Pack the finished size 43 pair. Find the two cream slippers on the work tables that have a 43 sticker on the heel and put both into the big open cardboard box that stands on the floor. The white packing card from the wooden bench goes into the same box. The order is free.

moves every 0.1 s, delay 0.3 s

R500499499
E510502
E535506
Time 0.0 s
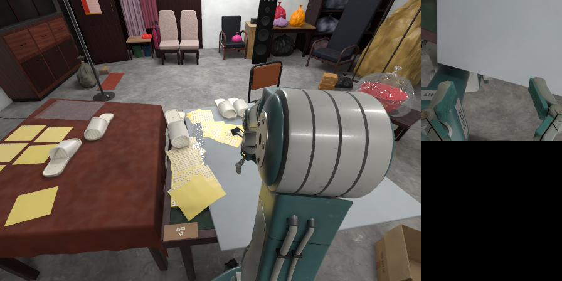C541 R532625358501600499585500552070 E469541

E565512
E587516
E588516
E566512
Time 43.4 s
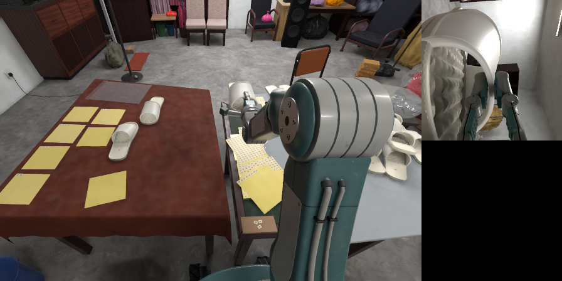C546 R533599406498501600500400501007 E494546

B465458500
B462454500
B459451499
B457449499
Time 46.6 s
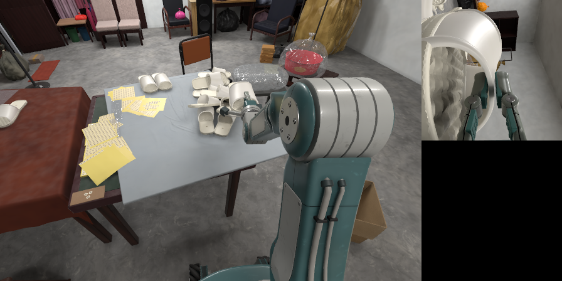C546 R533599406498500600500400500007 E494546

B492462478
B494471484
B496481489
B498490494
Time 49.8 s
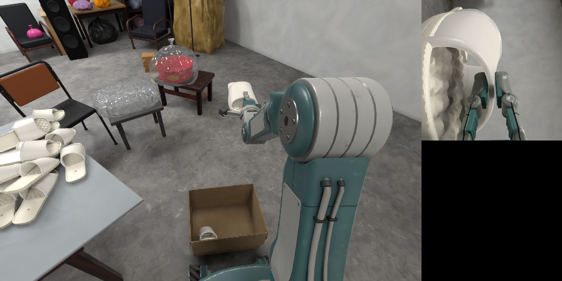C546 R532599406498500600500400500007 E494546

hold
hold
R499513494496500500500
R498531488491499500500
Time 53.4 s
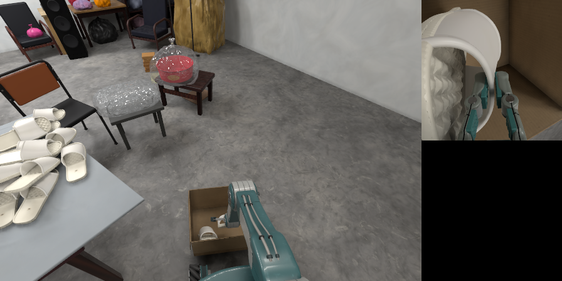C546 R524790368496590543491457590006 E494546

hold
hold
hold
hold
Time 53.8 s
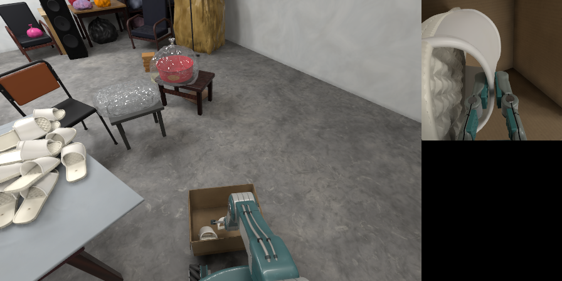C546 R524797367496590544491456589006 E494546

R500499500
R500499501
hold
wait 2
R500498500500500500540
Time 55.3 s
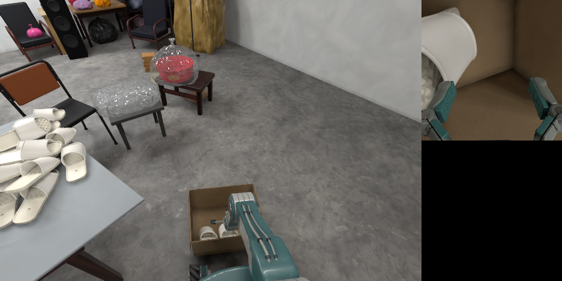C546 R524797368496590544492456589070 E494546

R501491497
R501476494499500500500
R501460491499501500500
R501448489
R501441491498503502500
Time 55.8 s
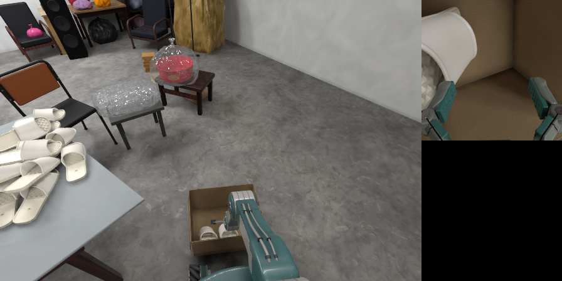C546 R524796367496590544492456589070 E494546

R500438497495507503500
R500438503494510504500
R499438506494512505500
R500439506494513505500
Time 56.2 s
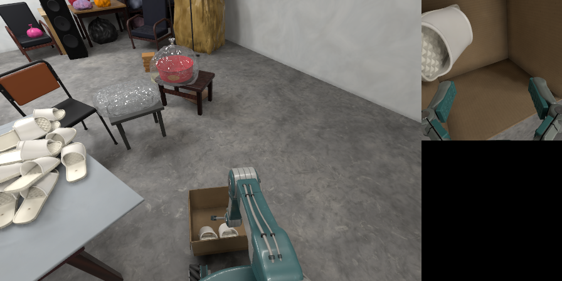C546 R525772363496591541496458591070 E494546

R499438507494513505500
R499438507495513505500
R499438507496513504500
R499438507496514504500
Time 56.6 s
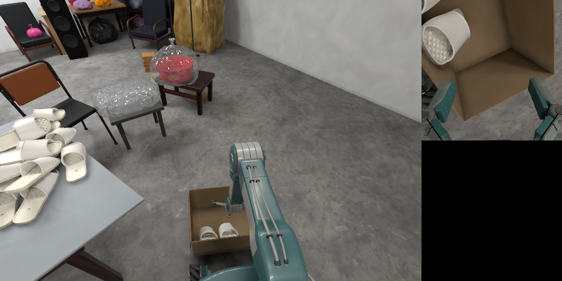C546 R524746366497594534514467593070 E494546

R499438507495515505500
R499441507495514505500
R500446506496514503500
R500448506496514503500
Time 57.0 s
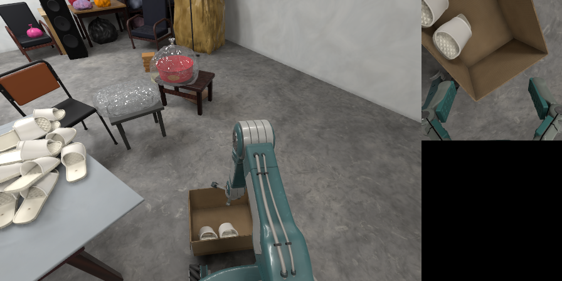C546 R524720369497596529535473590070 E494546

R499445507495515503500
R499441507495516504500
R499439507494517504500
R499438506494518504500
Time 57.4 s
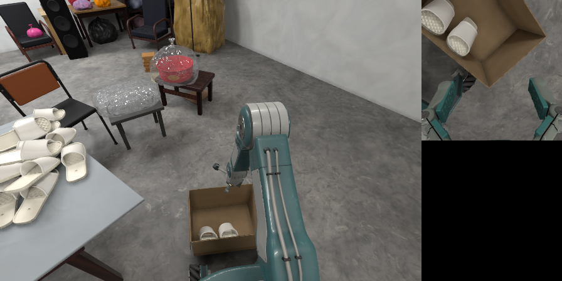C546 R524697372498597524554481582070 E494546

R499438507494518503500
R499438507494518502500
R499438507494518502500
R499438507494519502500
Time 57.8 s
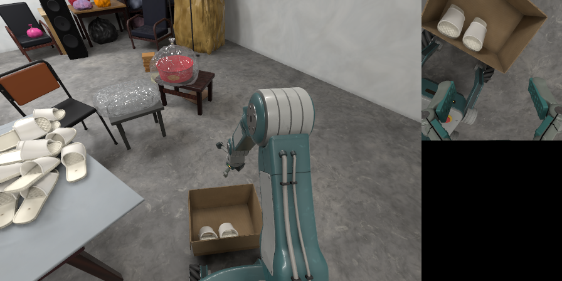C546 R523671375498599517574490566070 E494546

R500438508494519502500
R500438508494518501500
R500437507495518501500
R499439507495518501500
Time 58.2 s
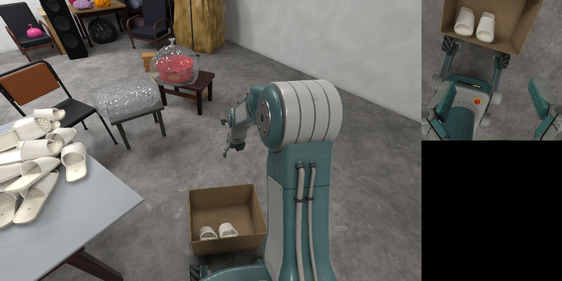C546 R522645378499600509590497544070 E494546

R500448506496516500500
R500460505497512500500
R501477502498507500500
hold
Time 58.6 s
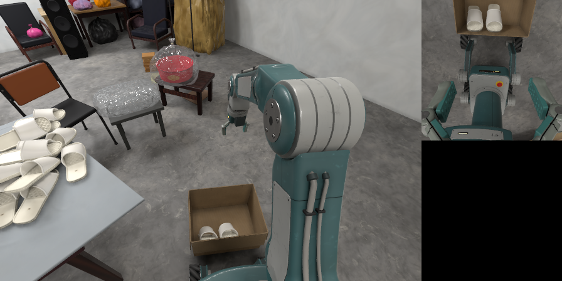C546 R522619381499600502598501519070 E494546

R501498500
hold
E499500
E489499
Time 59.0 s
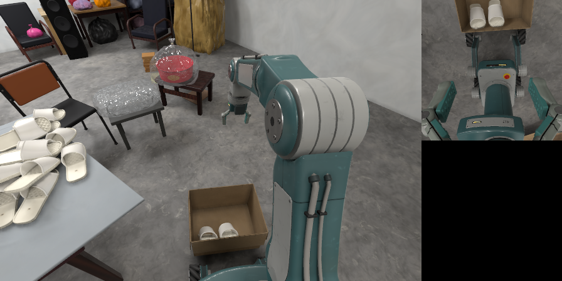C546 R522612382499600500600501510070 E494546

R501499499 E470498
E444495
E417493
E391490
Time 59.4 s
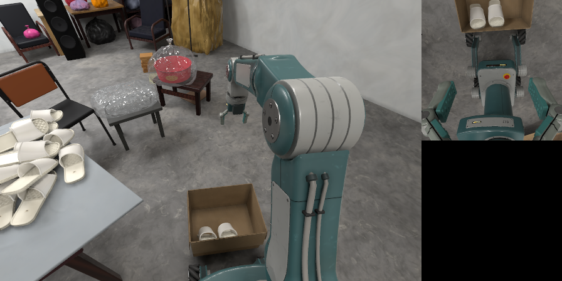C545 R518612382500600500599500512070 E493546

E369488
E350486
E336485
E327485
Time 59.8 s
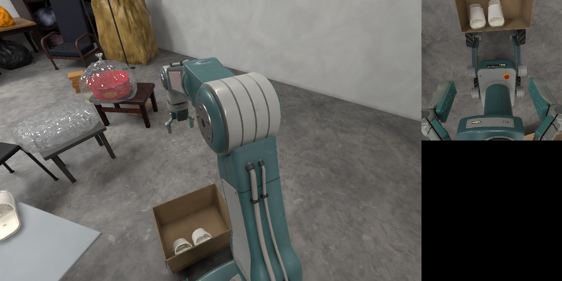C544 R462612379500600500588500547070 E472544

E324484
E327484
E334485
E347486
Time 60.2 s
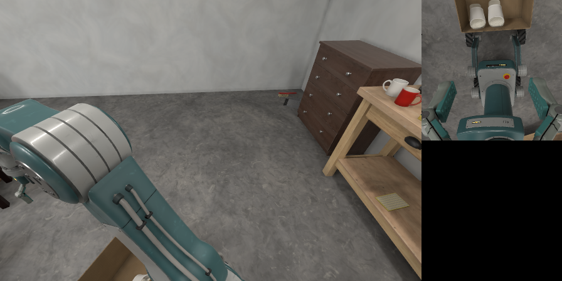C540 R372614318500600500537500593070 E432540

E365488
E387490
E412492
E440495
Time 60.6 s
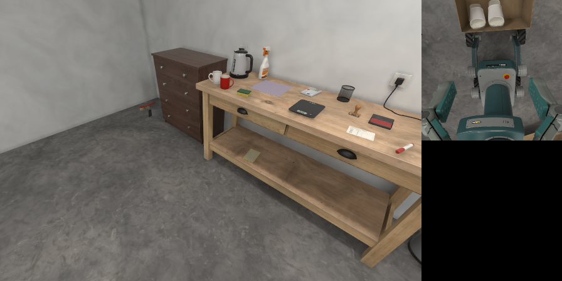C536 R342616212500600500468500595070 E391536

hold
hold
hold
hold
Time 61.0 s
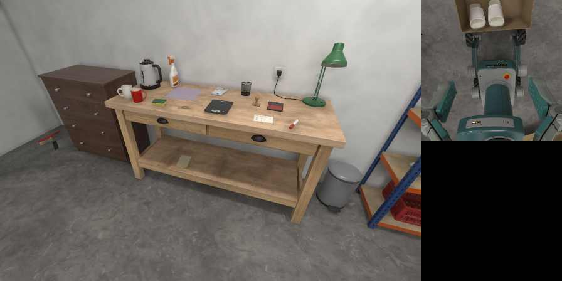C534 R358617155500600500435500576070 E370535

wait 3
E503500
E516501
E538503
E564506
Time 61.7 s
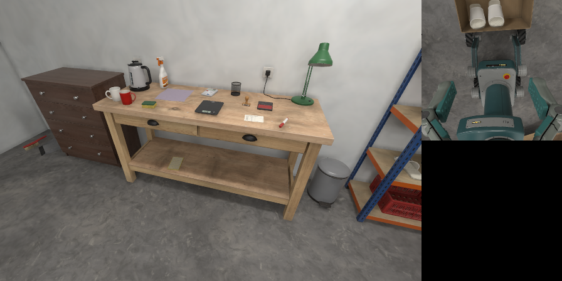C534 R360617151500600500433500574070 E368534

E591508
E616510
E638512
E655514
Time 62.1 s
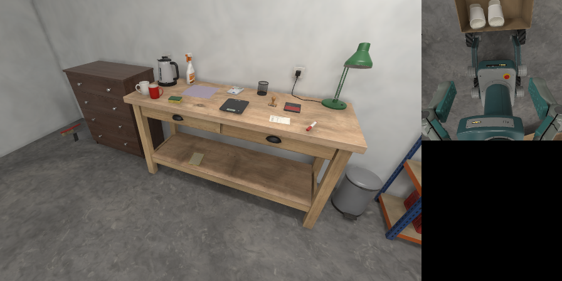C535 R349616177500600500447500585070 E378535

E667515
E674516
E676516
E672516
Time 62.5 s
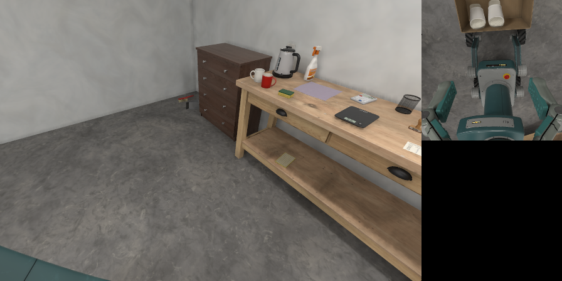C538 R348615269500600500504500600070 E412538

E662515
E648513
E629512
E606510
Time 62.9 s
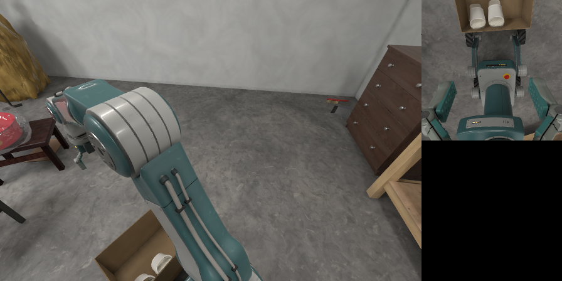C542 R419613361500600500571500570070 E455542

E580507
E551504
hold
hold
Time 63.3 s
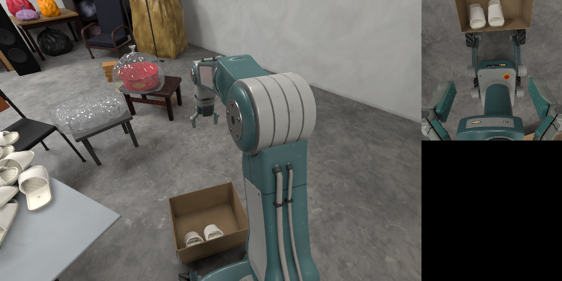C545 R502612384500600500597500523070 E487545

hold
hold
hold
hold
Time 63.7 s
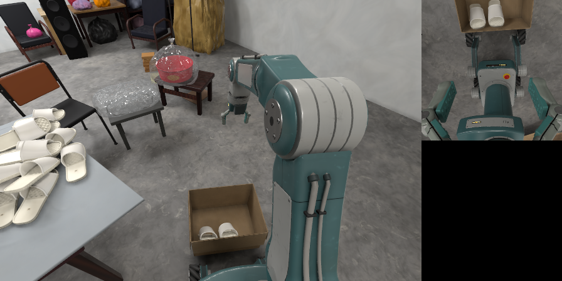C546 R522612382500600500599500510070 E494546

hold
B495499494
B483497479
B468494462
B457493449
B453492444
B457493447
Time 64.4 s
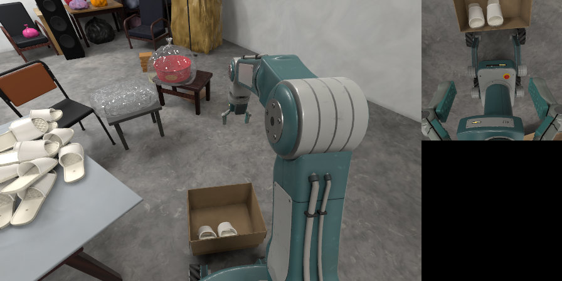C546 R522612382500600500600500510070 E494546

B468495460
B484498478
B496500490
B499498489
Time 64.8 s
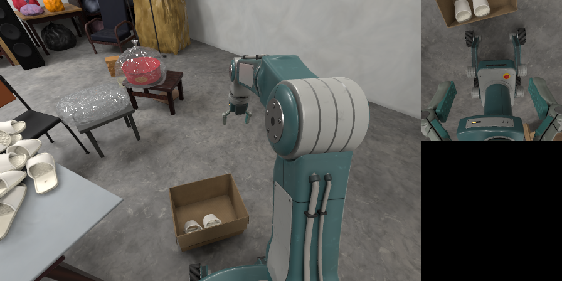C546 R522612382499600500600501510070 E494546

B496495481
B492492470
B489489460
B487487451
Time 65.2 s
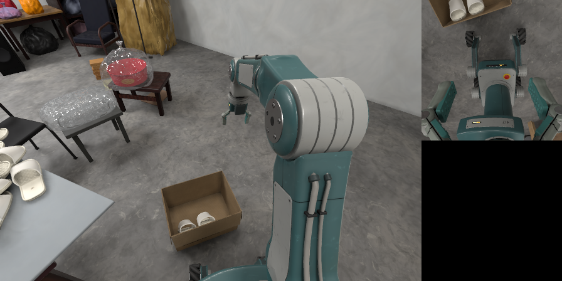C546 R522612382499600500600501510070 E494546

B485486444
B483485436
B481484430
B480483426
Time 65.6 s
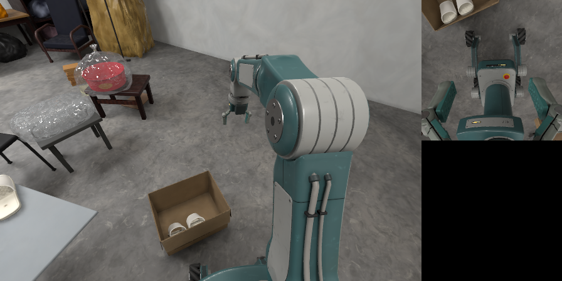C546 R523612382500600500600500510070 E494546

B479482422
B478481419
B478481418
B478481419
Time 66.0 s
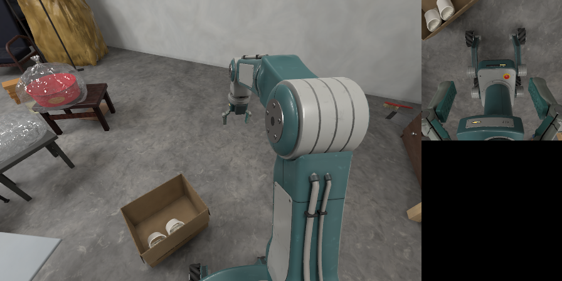C546 R522612382499600500600501510070 E494546

B479481421
B479482423
B481483427
B482485433
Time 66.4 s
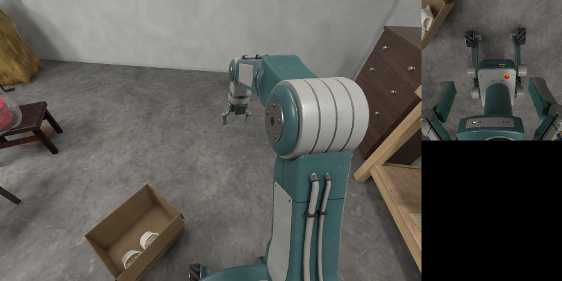C546 R522612382499600500600501510070 E494546

B484486439
B486487446
B488489455
B491491464
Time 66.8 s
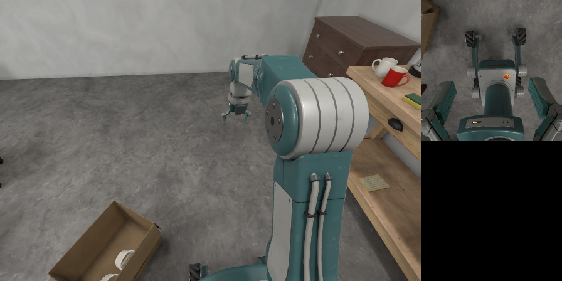C546 R522612382499600500600501510070 E494546

B493494473
B496496483
B498498493
B501499495
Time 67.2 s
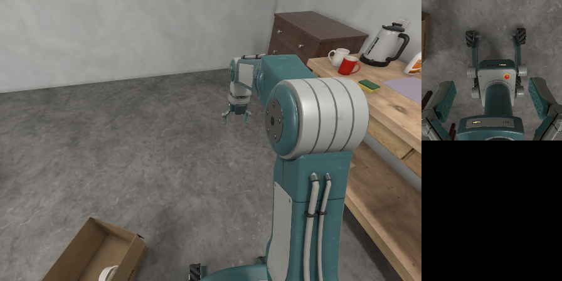C546 R522612382499600500599501510070 E494546

B504498491
B507496484
B509494476
B512492468
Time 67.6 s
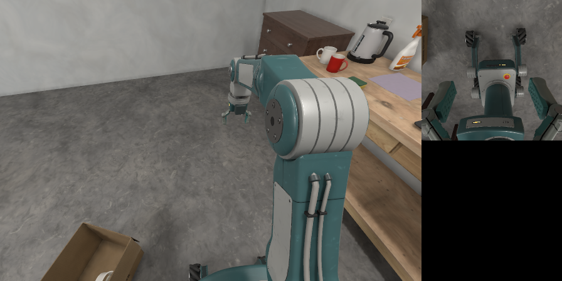C546 R522612382499600500600501510070 E494546

B514491462
B516490456
B518489449
B521487443
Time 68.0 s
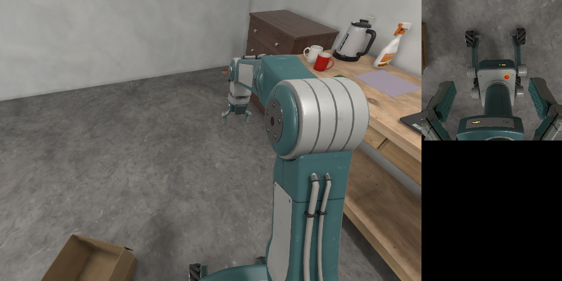C546 R522612382500600500600500510070 E494546

B523485438
B524484433
B525483429
B526482425
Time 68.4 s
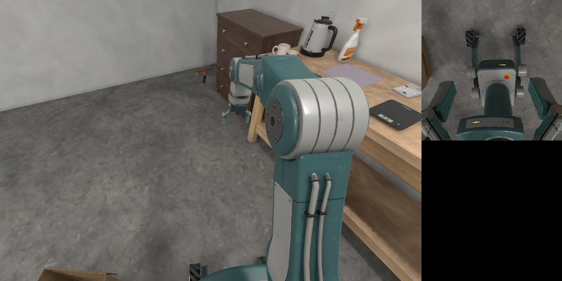C546 R523612382500600500600500510070 E494546

B528481422
B529480419
B529480417
B529480416
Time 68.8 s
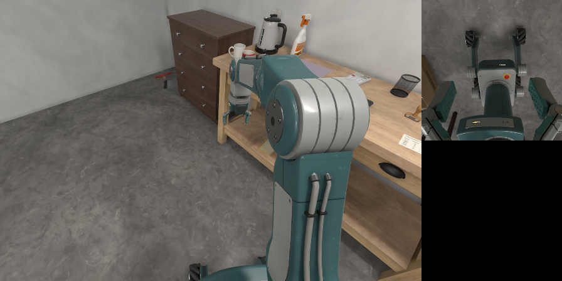C546 R523612382500600500600500510070 E494546

B530480416
B530479415
B530479415
B529480417
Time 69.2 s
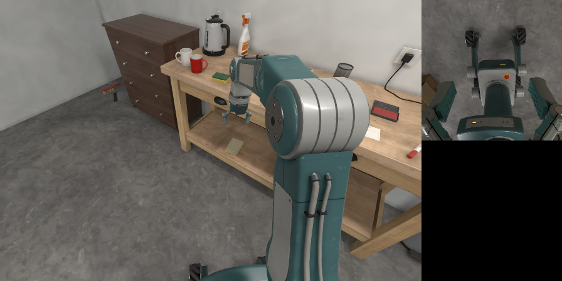C546 R523612382499600500600501510070 E494546

B529481419
B528481421
B527481424
B525482428
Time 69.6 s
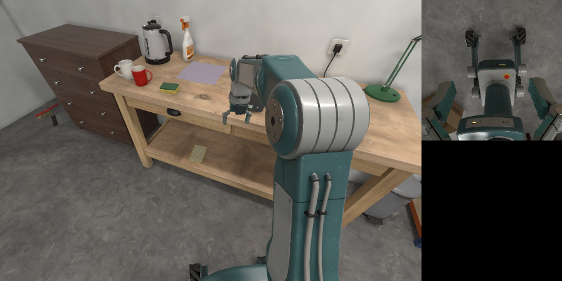C546 R523612382499600500600501510070 E494546

B524484432
B523485436
B521487441
B519488447
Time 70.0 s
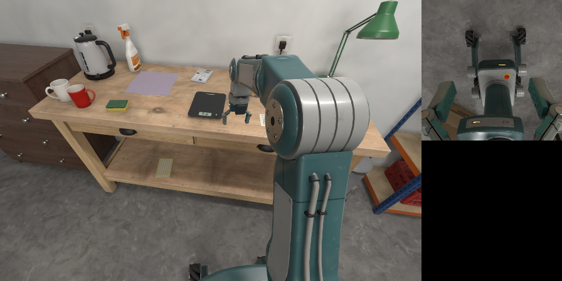C546 R522612382499600500600501510070 E494546

B516489453
B514490459
B512492466
B510494473
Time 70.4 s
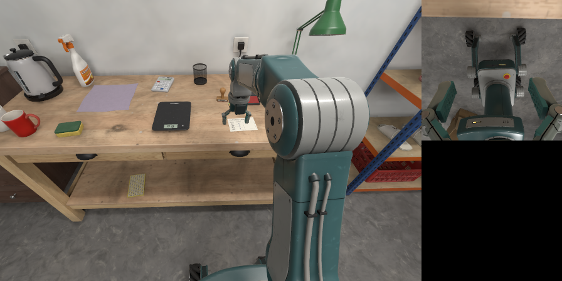C546 R522612382499600500600501510070 E494546

B508496480
B505498488
B502499495
hold
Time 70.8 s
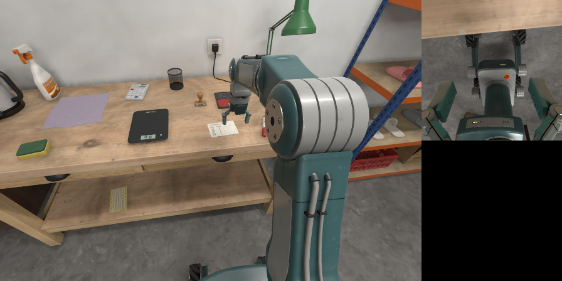C546 R522612382499600500600501510070 E494546

hold
hold
hold
R497506508499499500462
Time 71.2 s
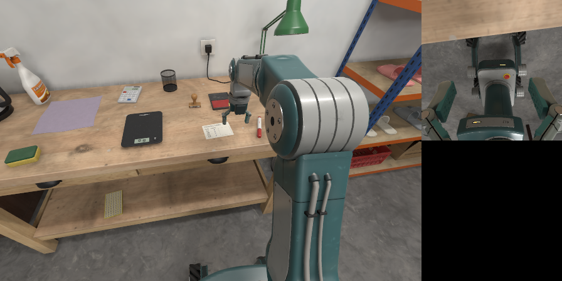C546 R522612382499600500600501510070 E494546

R492514518499497500500
R488522527499496500500
R486525533499496500500
R484528535499495500500
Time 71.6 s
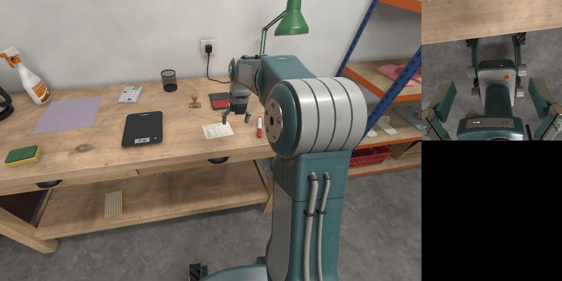C546 R522613383500600499599501510068 E494546

R483528535500495500500
R484528536501495500500
R485527535502496500500
R487523529503496500500
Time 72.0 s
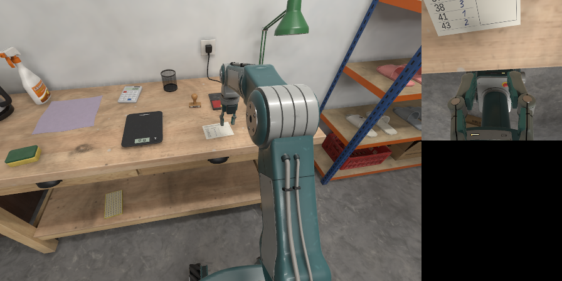C546 R516624397500600497599501517032 E494546

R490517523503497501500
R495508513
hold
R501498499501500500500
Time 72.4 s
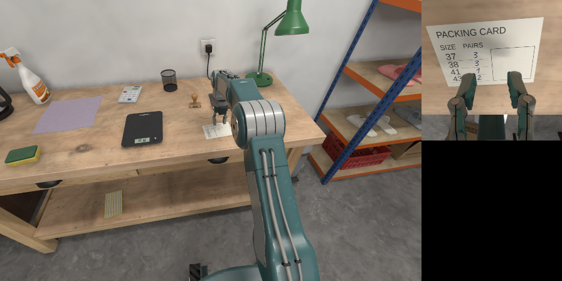C546 R510635410500600498597500522032 E494546

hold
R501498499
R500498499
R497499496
